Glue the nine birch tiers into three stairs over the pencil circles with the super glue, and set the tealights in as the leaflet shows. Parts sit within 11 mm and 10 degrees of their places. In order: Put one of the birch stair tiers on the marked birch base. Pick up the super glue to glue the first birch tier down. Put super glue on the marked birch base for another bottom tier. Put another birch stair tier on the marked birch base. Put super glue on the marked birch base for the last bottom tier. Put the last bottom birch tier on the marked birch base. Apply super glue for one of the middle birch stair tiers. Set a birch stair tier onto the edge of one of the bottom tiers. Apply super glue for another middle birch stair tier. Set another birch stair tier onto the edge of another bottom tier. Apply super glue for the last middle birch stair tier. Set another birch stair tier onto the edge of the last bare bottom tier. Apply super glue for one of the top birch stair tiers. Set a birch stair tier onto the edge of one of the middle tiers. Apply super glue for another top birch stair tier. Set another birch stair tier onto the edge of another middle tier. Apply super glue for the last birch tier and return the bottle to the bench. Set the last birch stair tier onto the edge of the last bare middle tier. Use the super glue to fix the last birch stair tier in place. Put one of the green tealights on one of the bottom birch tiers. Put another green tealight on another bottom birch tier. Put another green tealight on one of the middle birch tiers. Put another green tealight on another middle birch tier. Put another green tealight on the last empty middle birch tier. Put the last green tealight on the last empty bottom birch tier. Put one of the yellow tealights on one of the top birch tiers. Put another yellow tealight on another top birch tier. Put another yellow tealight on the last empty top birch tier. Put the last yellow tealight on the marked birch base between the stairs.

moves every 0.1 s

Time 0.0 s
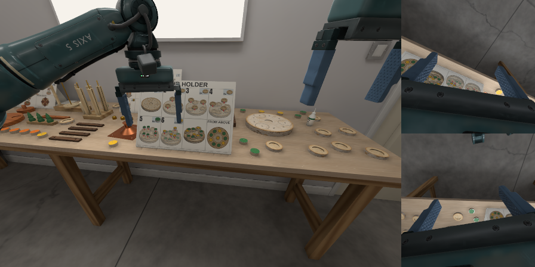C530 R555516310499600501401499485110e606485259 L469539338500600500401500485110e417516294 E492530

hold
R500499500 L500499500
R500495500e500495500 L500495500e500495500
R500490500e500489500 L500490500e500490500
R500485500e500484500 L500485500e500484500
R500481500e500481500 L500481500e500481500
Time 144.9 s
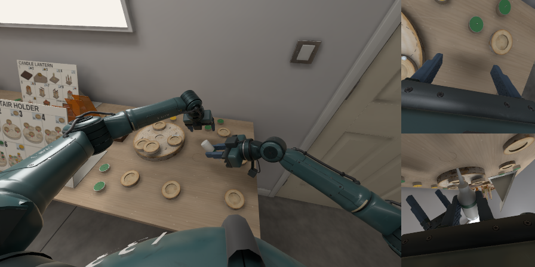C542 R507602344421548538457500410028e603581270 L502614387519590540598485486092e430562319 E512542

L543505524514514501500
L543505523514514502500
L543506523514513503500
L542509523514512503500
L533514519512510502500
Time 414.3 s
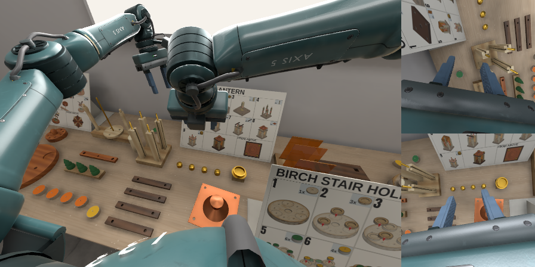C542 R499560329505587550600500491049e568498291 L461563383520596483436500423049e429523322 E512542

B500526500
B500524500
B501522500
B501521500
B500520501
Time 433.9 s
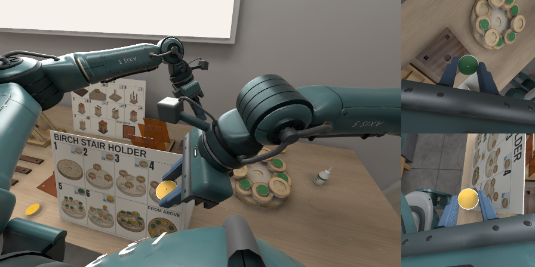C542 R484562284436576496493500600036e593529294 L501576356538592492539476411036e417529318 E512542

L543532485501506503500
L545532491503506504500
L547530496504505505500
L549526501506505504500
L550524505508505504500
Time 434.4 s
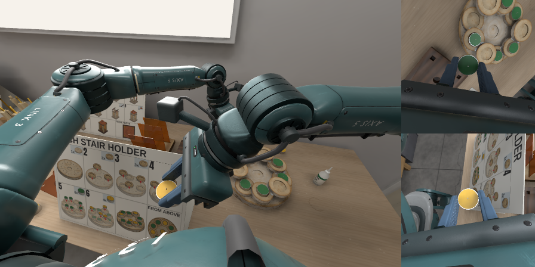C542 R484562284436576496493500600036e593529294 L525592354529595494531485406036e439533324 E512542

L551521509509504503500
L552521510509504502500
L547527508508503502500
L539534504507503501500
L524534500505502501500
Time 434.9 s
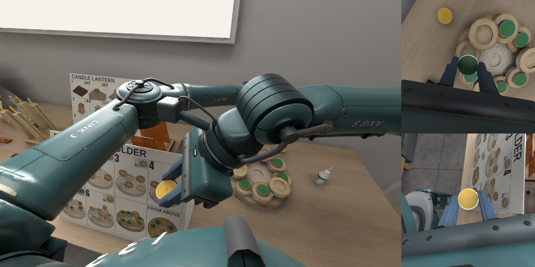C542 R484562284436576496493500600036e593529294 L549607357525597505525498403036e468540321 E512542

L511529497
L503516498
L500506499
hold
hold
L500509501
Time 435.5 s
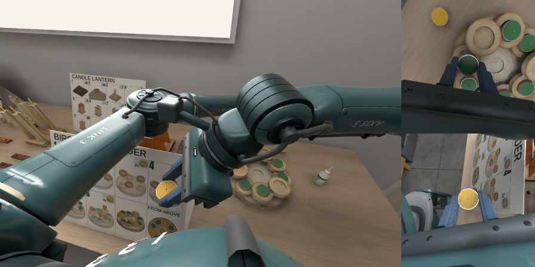C542 R484562284436576496493500600036e593529294 L551612356525597506525500403036e472544320 E512542

L501518501
L501523501
L501519501
L500515500
L500509500501500499500
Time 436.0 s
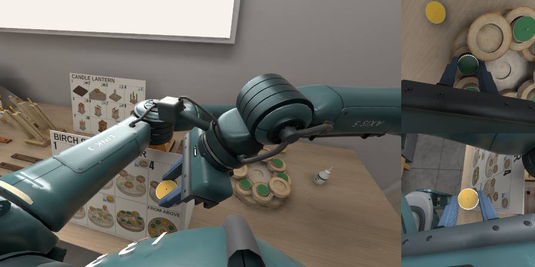C542 R484562284436576496493500600036e593529294 L551622357525597506525500403036e474550318 E512542

L500505500
hold
L500501500
hold
L500501500500500501514
L500501500500500501513
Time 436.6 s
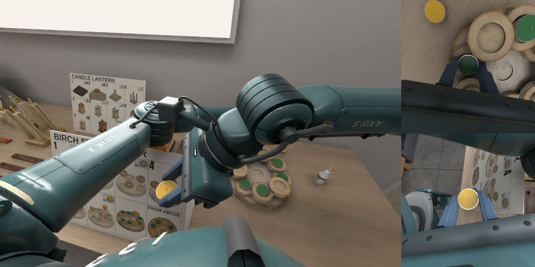C542 R484562284436576496493500600036e593529294 L551623357525597507525500403042e474550318 E512542

L500501500500500500500
hold
R502501500 L499497501
R510505503 L498484503
R520510508 L495469507
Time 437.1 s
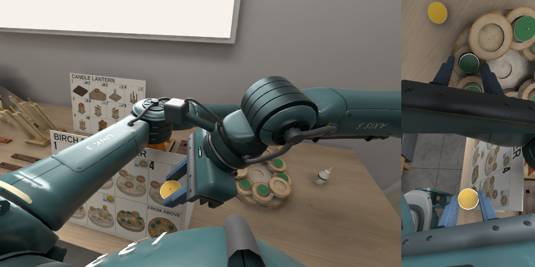C542 R486563285436576496493500600036e595530293 L550619357525597507525500403049e473549318 E512542

R531516512 L490456510
R539520515 L485450512500500500513
R544523517 L479448513501499501500
R545523517 L474452512
R545523517 L467456513501500501500
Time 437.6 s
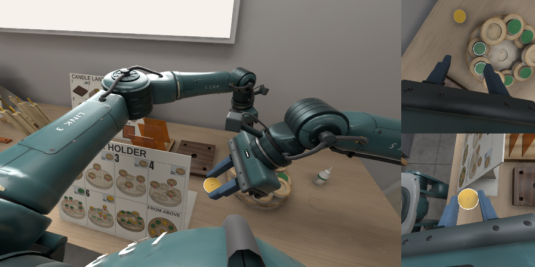C542 R507574294435576496493499600036e613541279 L540593364524597508526502403062e463535323 E512542

R544523517 L461461513502500501500
R544523517e523509467 L454467513502499501500e458476503
R545523517499499499500 L450474512502499501500
R545523518 L446482512502499502500
R544523518 L445488511503499502500
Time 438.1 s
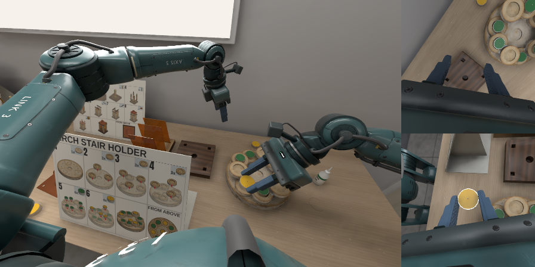C542 R531586304436576495492500600036e625547263 L514579370522597513527507404062e441525323 E512542

R544523517 L444493510503499501500
R545523517 L442497509503498501500
R544523517 L442500508503498502500
R545524518 L442501508502498502500
R543525517 L443501506501497501500
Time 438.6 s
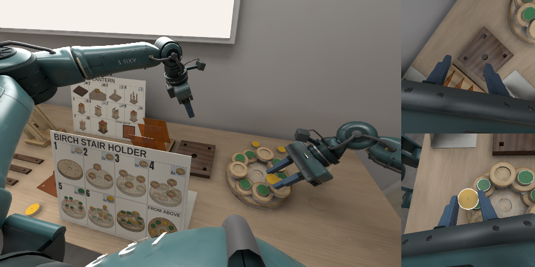C542 R554599313436576495492500600036e629550253 L484578373520596519530512405062e416525318 E512542

R541526516 L442500505501496501500
R531526512 L441500504501495501500
R518524507 L441500503500494501500e466501479
R507515503 L442499502499493501500e470500479
L442499501499492501500e472501478
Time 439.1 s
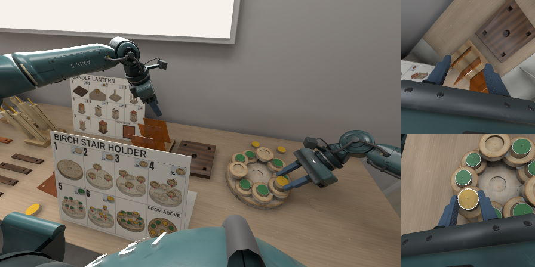C542 R566609318436577495492500600036e629554252 L453578374516596521540513409062e397526307 E512542

L442499500498492501500
R500500500 L441499499498491501500
L442498497497489501500
L442499495496488501500
L443498494496488501500
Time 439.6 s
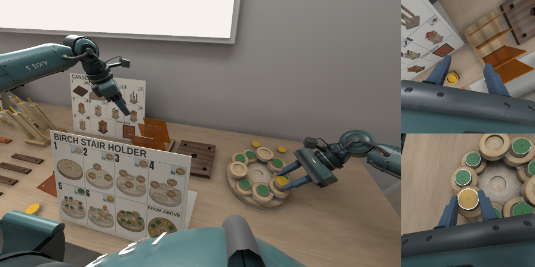C542 R566609318436577495492500600036e629554252 L422577372512598519556509418062e385528295 E512542

L442498492495488501500
L443499489495489501500
L443500485496491502500
L445502480496494503500
L448503476496497503500
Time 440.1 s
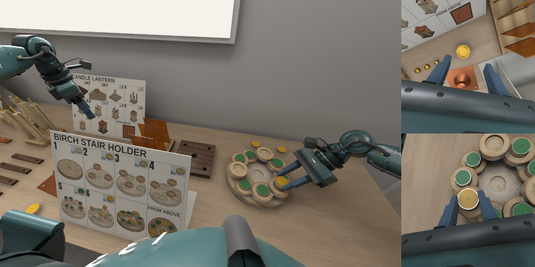C542 R566609318436577495492500600036e629554252 L393577363506599512568505427062e378531284 E512542

L451505471496501503500
L453507465496505503500
L459509459497510503500
L465511455497514503500
L470514452497517503500
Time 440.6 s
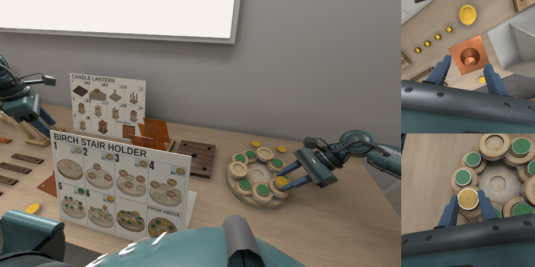C542 R566609318436577495492500600036e629554252 L372582342503600506556503417062e371536267 E512542

L474517452497517503500e492515457
Re500496501 L478523453498516502500e493517458
L480529454498515501500e497518457
L483535457498512501500
L485539460498509501500
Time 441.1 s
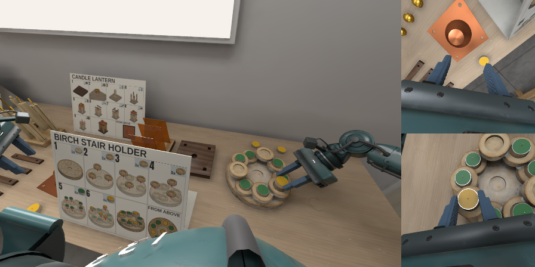C542 R566609318436577495492500600036e629553253 L361596318501600502532501405062e368545245 E512542

L487543463498507501500
L489545466499505500500e504508471
L492547470499503500500e504507477
L494546474e504507482
L496536481e503504488
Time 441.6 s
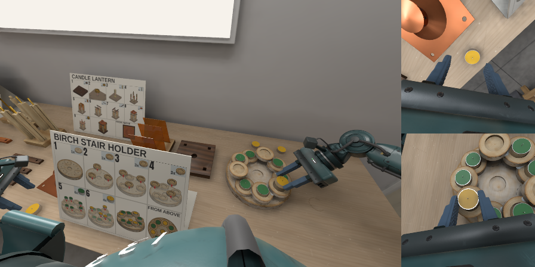C542 R566609318436577495492500600036e629553252 L357620302500600500525499403062e370548231 E512542

L498524488e502503492
L499511494
L500504498
hold
hold
R500505499 L499509500
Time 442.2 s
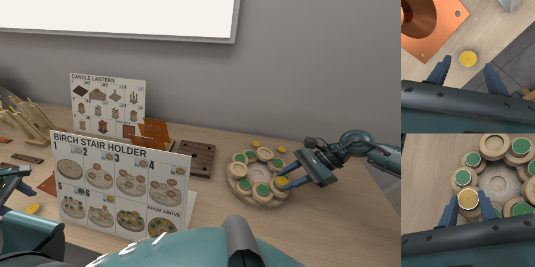C542 R566609318436577495492500600036e629553253 L357624300500600500525500403062e371549229 E512542

R501510499 L499518499
R500511499 L499521499
R500508500 L500517499
L500510500e501504500
Le501504499
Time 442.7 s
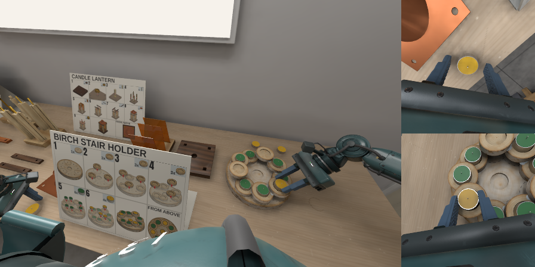C542 R566613318436577495492500600036e629554253 L356633299500600500525500403062e370549232 E512542

hold
L500500500500500500463
hold
hold
hold
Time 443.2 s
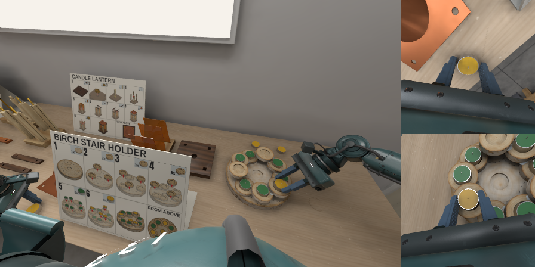C542 R566613318436577495492500600036e629554253 L356633299500600500525500403039e370550232 E512542

hold
hold
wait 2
R500500500500500500514
R500500500500500500513
hold
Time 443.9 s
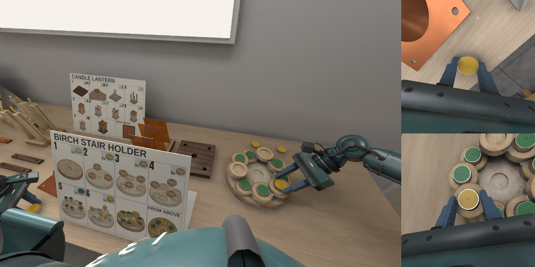C542 R566613318436577495492500600048e629554253 L356633299500600500525500403036e370550232 E512542

hold
R502492504499501499500 L502492501
R505478509498504497500 L505478503
R511473522496510494500 L508464506
R520481538493519489500 L511454509500501500500e500497498
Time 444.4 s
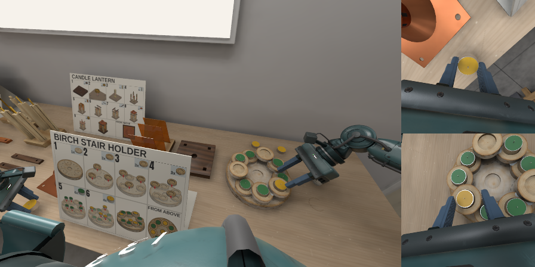C542 R568606322439579497499503600049e628551255 L358624301500600500525500403036e370548230 E512542

R526493551491525486513 L513449514e499497503
R528499555492527485500 L515449518500501499500e498498508
R529502555494528485500 L517450522500501498500e496495518
R529502555495530486500 L518453526500502498500e496495525
R529504555497531487500 L519457532500502498500
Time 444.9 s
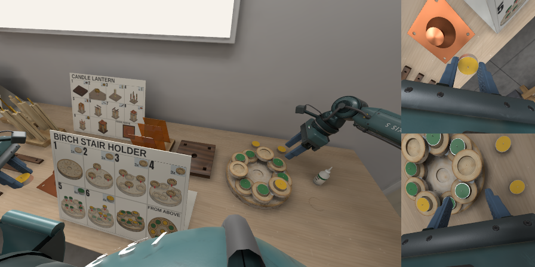C542 R582604350462592510548511587062e619547272 L366598311502600501523500403036e369546236 E512542

R529506555499530487500 L520463538501502498500
R526517549500527489500 L522472542501503497500
R521531540501523492500 L523478547502504497500
R515540526501515494500 L523486550502504497500
R508538512501507497500 L523493552502503496500
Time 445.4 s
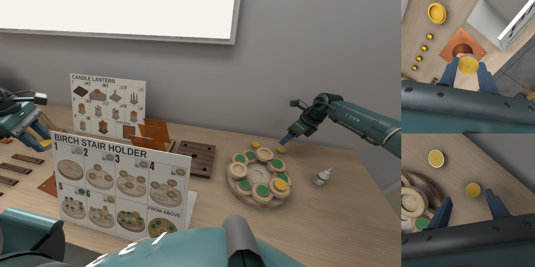C542 R593616372484597520581502558062e603550287 L377585334507600503518501402036e369539258 E512542

R503526504 L524499551502503496500
R501513500501500499500 L526501550502504497500
L530500548502504498500
L535499545502504499500
L540497539502504501500
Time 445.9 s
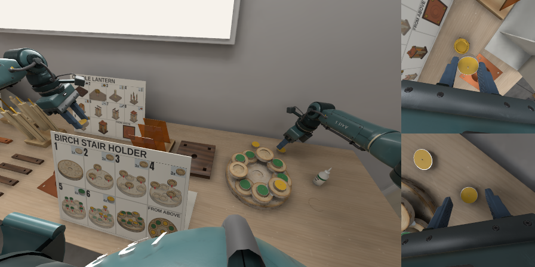C542 R594623373485597521582500557062e601553288 L391584360512599504512503401036e377533283 E512542

L545496532501504503500e524489535
L549493523500503504500
L551491514500502505500
L552491504499502506500
R499500500 L552491497498502507500
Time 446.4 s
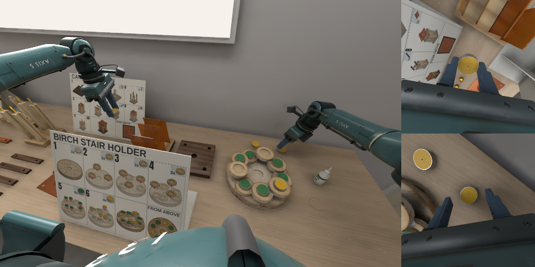C542 R594622373486597521582500557062e601553288 L417580371505600504506503400036e389527299 E512542

L554491492498502508500
L554492489498501507500e523488518
L554494487498500505500e525487518
L553496486498499504500
L553499486499499503500
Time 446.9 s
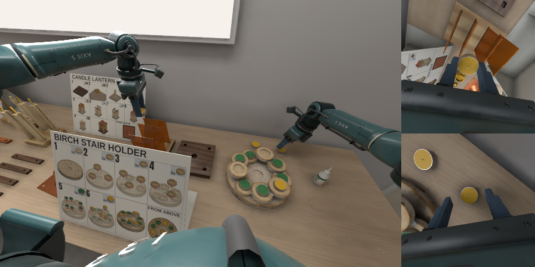C542 R594622373485597521582500557062e601553288 L445577366493600500505500400036e401522309 E512542

L554500484499498502500
L554502483499497501500
L554504482500497501500
L554506482500497500500
L553507481500496498500e531497511
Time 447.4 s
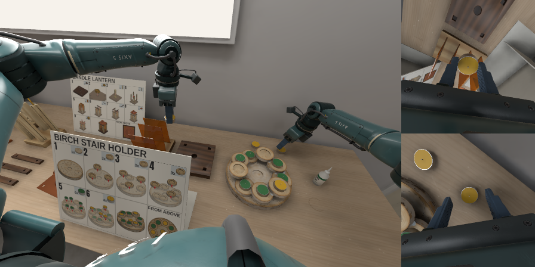C542 R594622373485597521582500557062e601553288 L474578358490600499510500400036e417521317 E512542

L552509481500496497500
L552510480501496497500
L552512480501495497500
L551514480500495497500
L550517480500496497500
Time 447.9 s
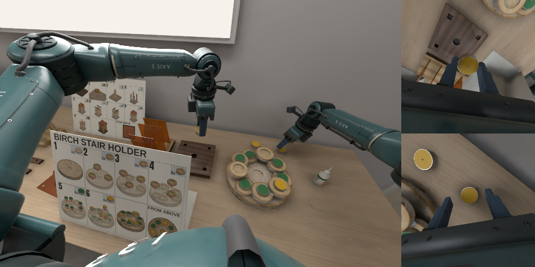C542 R594622373485597521582500557062e601553288 L501584348495600499518500402036e434521322 E512542

L549521480501496497500
L548525480501496497500
L544529481500497497500
L540534482500498498500
L535540484500498499500
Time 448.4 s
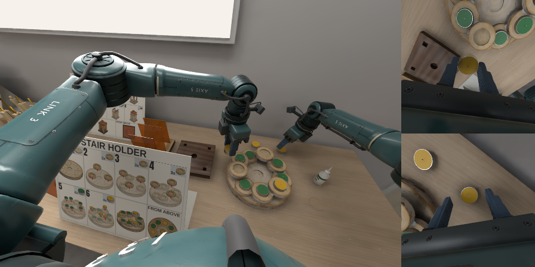C542 R594622373486597521582500557062e601553288 L526598339499600500524500403036e454529324 E512542

L527538487
L517531491e519515497
L508520495501500499500e510506498
L503508498e503503500
Le500502500
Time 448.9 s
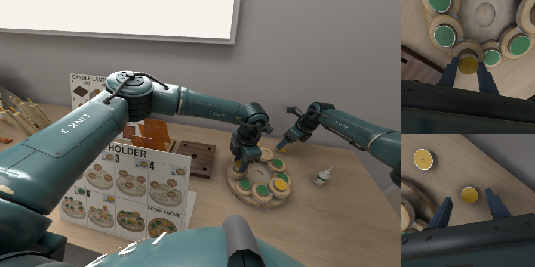C542 R594623373485597521582500557062e600553288 L534612334500600500525500403036e463537322 E512542

hold
hold
R501510499 L500506502
R501520498 L501512503
R501523499 L501513502
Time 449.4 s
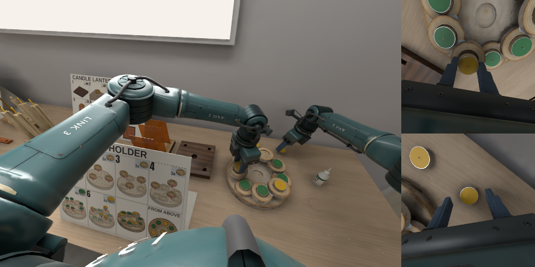C542 R594627373485597521582500557062e599556288 L534615335500600500525500403036e463539322 E512542

R500518500 L501508501
R500510500 L500504500
hold
R500500500
R500500500500500500463
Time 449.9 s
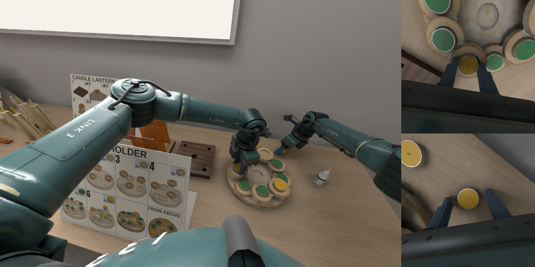C542 R594632373485597521582500557062e597558289 L534617335500600500525500403036e464540322 E512542

hold
hold
hold
hold
hold
